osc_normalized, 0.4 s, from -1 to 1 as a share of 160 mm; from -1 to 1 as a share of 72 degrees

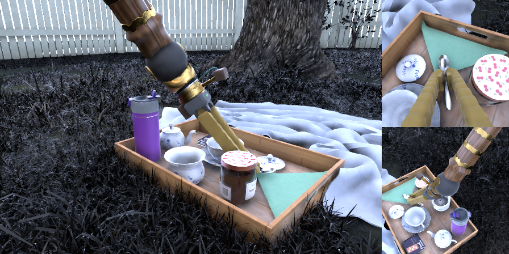R 1153 -239 45, 34 -52 -78, -83 -56 1, 4. Camera 650 -560 353, 65 68 -33, 72 -69 -1

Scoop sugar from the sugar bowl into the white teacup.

[0.005, -0.006, -0.021, -0.004, -0.002, -0.001, 1.00]
